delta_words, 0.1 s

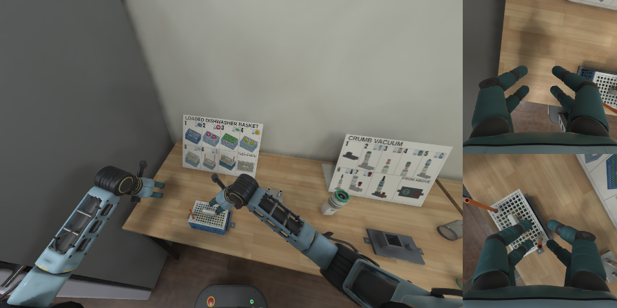R -42 591 298, -34 89 30, 66 0 75, 22, tips 19 -19 131, 19 19 131, -19 19 131, -19 -19 131. L -309 569 326, 1 92 38, 100 0 -4, 36, tips 19 26 131, 19 -26 131, -19 -26 131, -19 26 131. Base. Head 0 47. Camera 926, 0 73 68, 100 0 0

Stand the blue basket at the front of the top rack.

R right 0 open 1t500500500i500500500m500501500r500500500 L right 42 up 10 near 11 tipnear 2 cw 16 tipleft 1 close 1t500500500i500500500m500500500r500500500 B500500500 E501500
